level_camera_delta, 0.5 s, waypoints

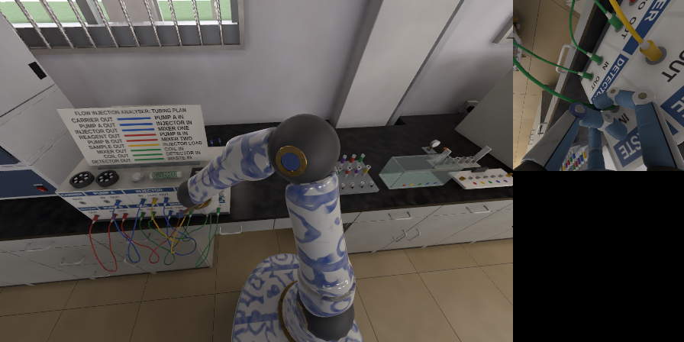R -172 604 392, -3 89 46, -5 -46 88, 14, tips 0 28 101, 8 -2 126, -8 -2 126. Base. Head -5 47. Camera 747, 0 73 68, 100 0 0

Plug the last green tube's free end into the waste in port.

R501500514500500500499t500500500i485501490m515502490 B500500500
